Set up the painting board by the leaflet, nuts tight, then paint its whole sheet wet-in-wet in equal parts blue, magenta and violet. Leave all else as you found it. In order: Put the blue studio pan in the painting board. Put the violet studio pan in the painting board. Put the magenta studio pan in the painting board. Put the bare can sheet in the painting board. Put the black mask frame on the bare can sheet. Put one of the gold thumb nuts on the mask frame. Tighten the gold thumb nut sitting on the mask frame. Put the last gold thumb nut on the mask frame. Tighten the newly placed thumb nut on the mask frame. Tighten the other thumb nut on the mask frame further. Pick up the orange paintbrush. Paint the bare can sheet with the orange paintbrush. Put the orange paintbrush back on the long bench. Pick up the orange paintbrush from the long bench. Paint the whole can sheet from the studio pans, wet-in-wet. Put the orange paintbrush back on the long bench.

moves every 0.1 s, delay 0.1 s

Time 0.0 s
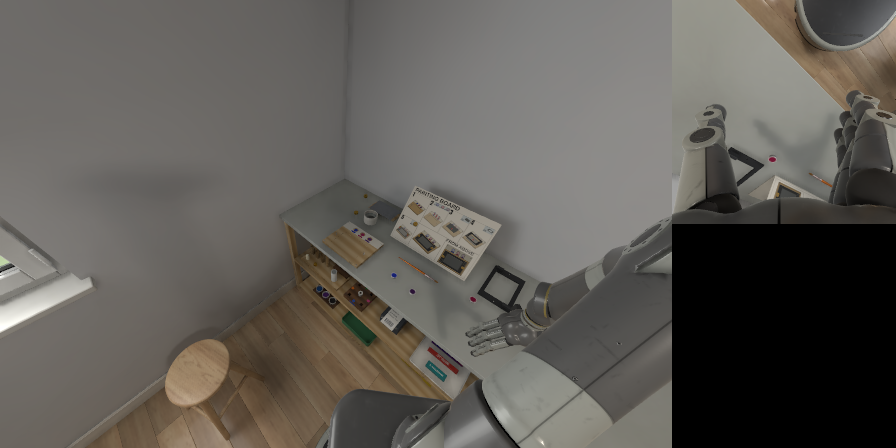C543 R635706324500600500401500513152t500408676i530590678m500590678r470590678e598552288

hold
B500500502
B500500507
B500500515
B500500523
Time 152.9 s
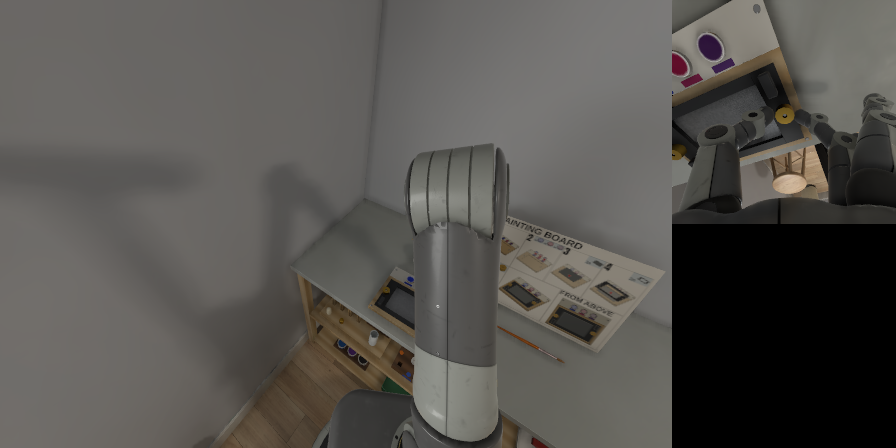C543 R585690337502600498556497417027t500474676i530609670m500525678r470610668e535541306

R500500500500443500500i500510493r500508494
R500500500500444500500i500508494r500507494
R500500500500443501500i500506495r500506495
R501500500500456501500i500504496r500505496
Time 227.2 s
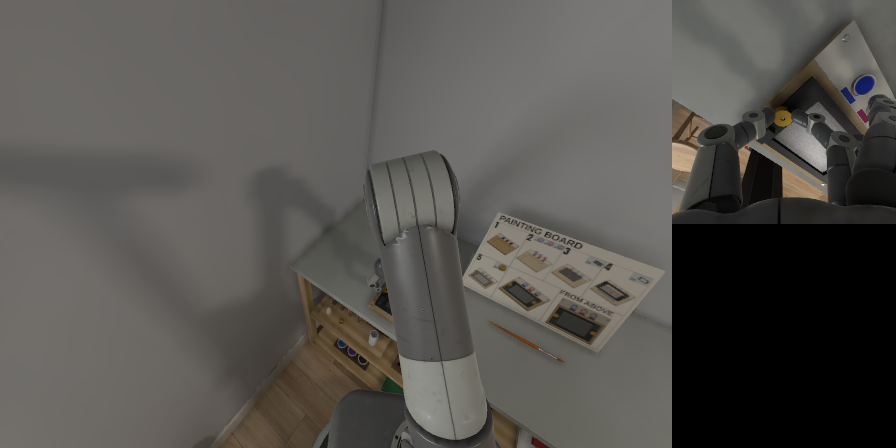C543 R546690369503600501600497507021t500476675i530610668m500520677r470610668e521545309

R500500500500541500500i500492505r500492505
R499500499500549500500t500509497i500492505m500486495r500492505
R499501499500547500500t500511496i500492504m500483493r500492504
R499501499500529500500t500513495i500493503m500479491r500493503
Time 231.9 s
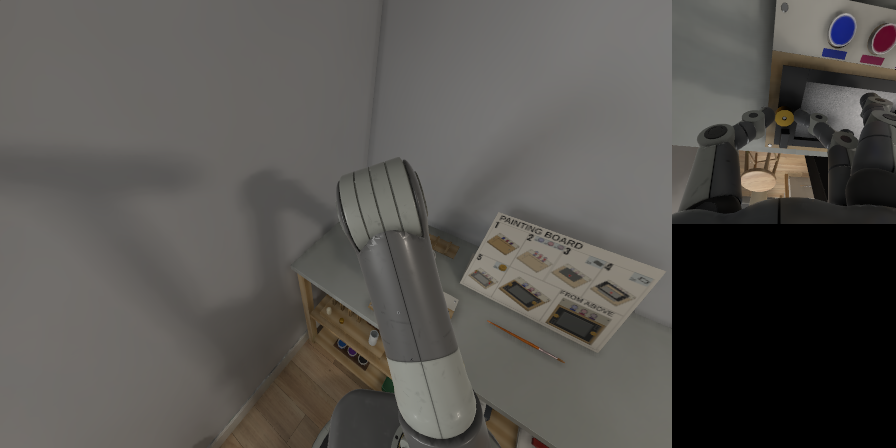C543 R545690369502600499586498450025t500476675i530605671m500523678r470596676e514548310

R500500500500475500500m500497499
R500500501500475500500t500501500m500497499
R500499500500475500500m500497499
R500499500500477500500m500497499
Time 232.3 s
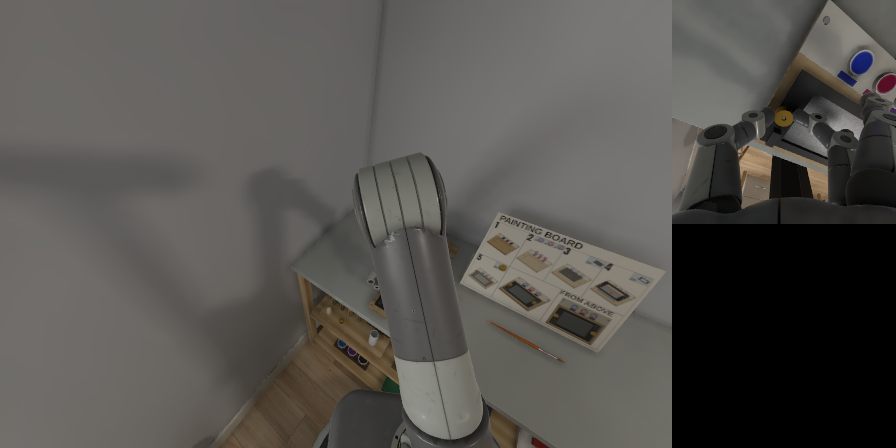C543 R545690369503600500599497486023t500475675i530605671m500522677r470596676e519546309

R500500500500486500500
R500500500m500497499
hold
hold
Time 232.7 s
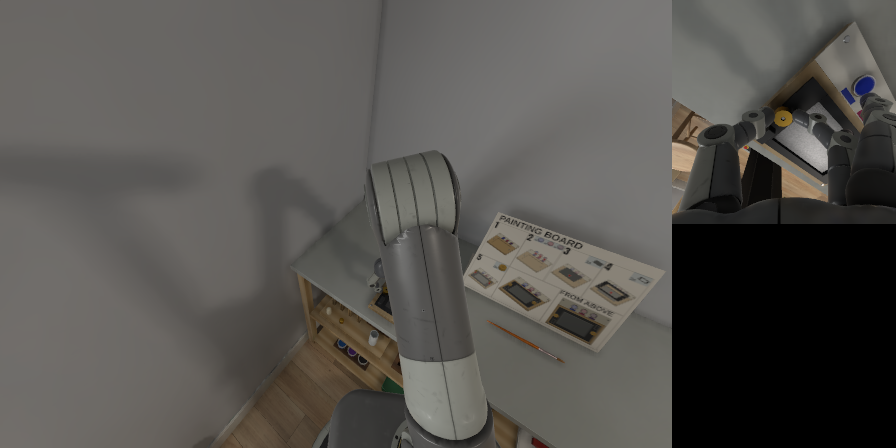C543 R545690369503600501600497509023t500475675i530605671m500522677r470596676e521545309

Rt500504499i500517488m500493498r500526483
R500501500t500508498i500509494m500487496r500518489
Ri500499500r500506496
R500500500500504500500t500508498m500487496r500497502
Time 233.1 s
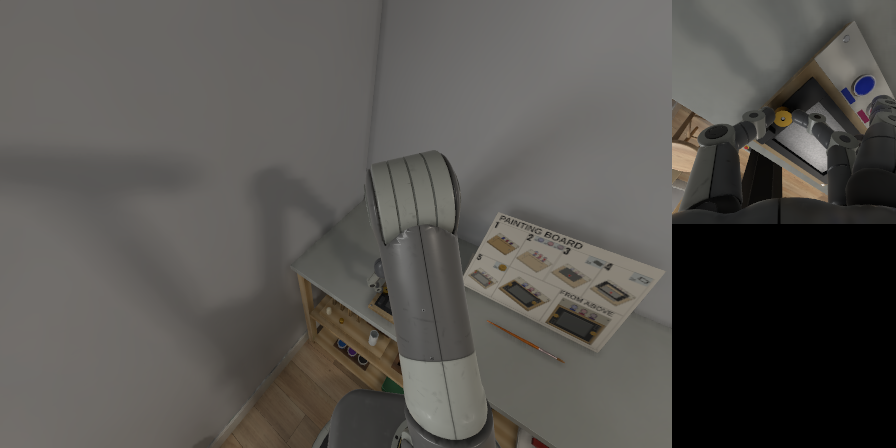C543 R545690369503600501600497508021t500476675i530615665m500520677r470614666e521545309

R500500500500522501500i500492505r500499501
R500501499500541501500i500492505r500503498
R500501499500549500500t500509497i500492505m500486495r500502499
R500500500500547500500t500511496i500492505m500483493
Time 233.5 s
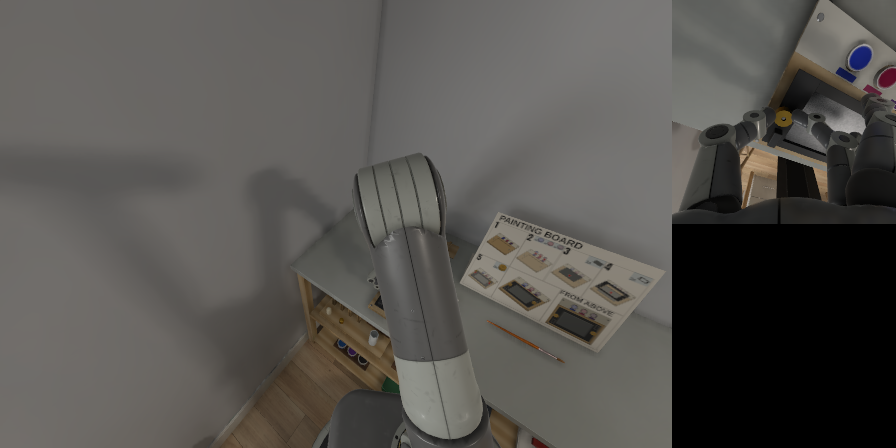C543 R546690369502600500590498457020t500477675i530603672m500520677r470608670e516547310

R499500499500529500500t500513495i500494503m500480492
Rt500513495m500477490
R497500497499501500500t500515494m500474488
Rt500517493i500498501m500471486r500499500
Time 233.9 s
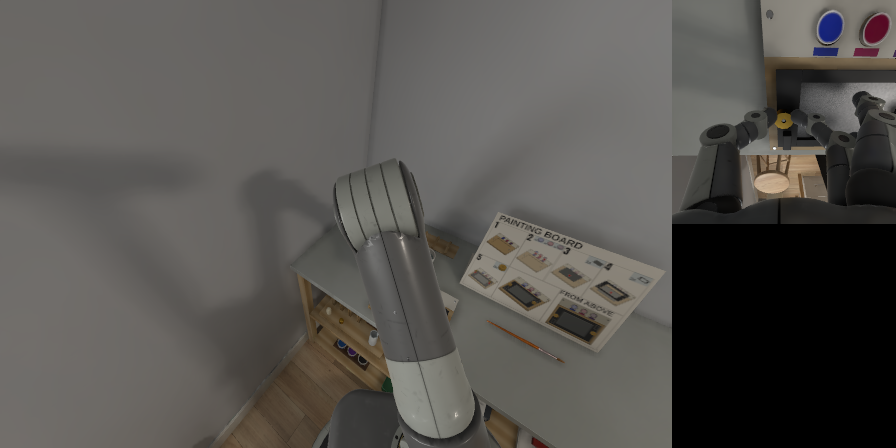C543 R546690369502600499576498435017t500479674i530597675m500519677r470608670e512549310

Ri500498501
Rt500513495m500478491
Rt500504499i500501500m500492498r500501500
Rt500499500i500501499m500501500r500500501
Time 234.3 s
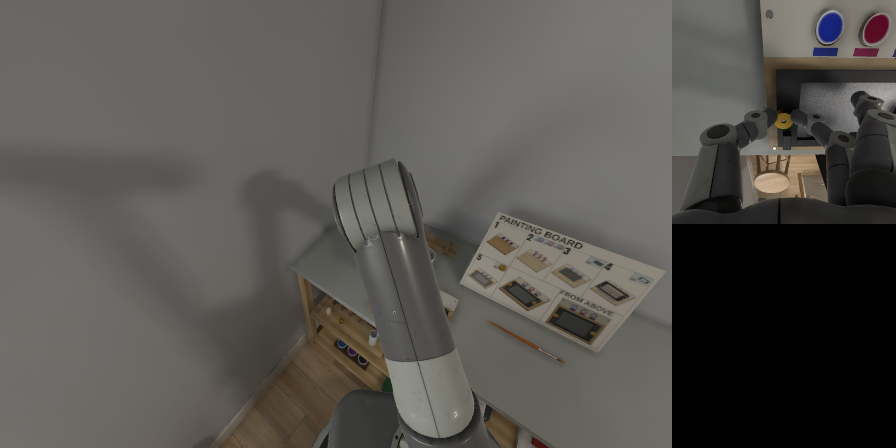C543 R546690369502600499576498436017t500479674i530595676m500519677r470607670e512549310

Rt500498500m500501500r500501500
R497500498500497500500
R498500499500488500500
R499500499500479500500
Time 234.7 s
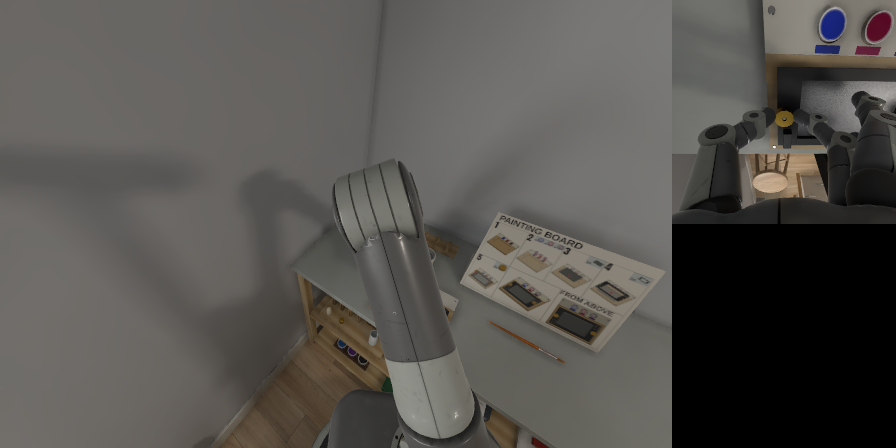C543 R546690369502600499579498438023t500476675i530596675m500523678r470608670e512549310

R499500500500475500500m500497499
R500500500500474500500
R500500500500474500500m500497498
R500499500500475500500t500501499m500496498
